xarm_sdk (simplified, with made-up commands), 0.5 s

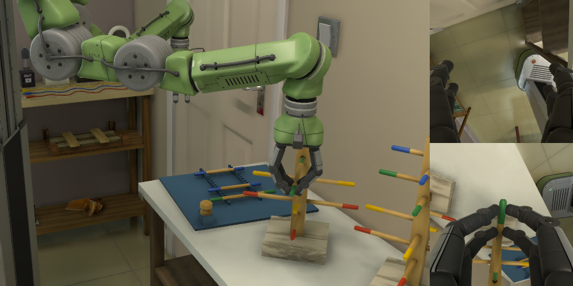R 592 -333 234, 0 3 -100, -99 14 0, 5, tips 19 -8 146, 18 12 146, -18 7 146, -18 -13 146. L 332 477 188, 0 0 -100, 13 -99 0, 126, tips 18 74 147, 18 -74 147, -18 -74 147, -18 74 147. Base. Camera 414 -1392 712, 2 94 -35, 100 -1 3
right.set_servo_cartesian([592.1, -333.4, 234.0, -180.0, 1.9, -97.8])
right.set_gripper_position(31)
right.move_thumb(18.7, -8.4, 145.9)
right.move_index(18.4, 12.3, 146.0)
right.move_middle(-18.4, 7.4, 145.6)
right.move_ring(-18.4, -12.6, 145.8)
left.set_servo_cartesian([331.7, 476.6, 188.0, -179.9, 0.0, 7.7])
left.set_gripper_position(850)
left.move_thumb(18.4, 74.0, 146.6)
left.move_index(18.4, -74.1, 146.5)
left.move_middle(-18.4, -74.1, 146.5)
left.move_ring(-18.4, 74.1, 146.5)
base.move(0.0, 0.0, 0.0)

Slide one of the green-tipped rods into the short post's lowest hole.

right.set_servo_cartesian([595.7, -320.2, 234.9, -180.0, 1.9, -97.8])
right.set_gripper_position(0)
right.move_thumb(18.7, 4.2, 140.3)
right.move_index(18.4, -4.8, 138.5)
right.move_middle(-18.4, -8.7, 137.9)
right.move_ring(-18.4, 2.6, 139.0)
left.set_servo_cartesian([331.7, 476.6, 188.0, -179.9, -0.1, 7.7])
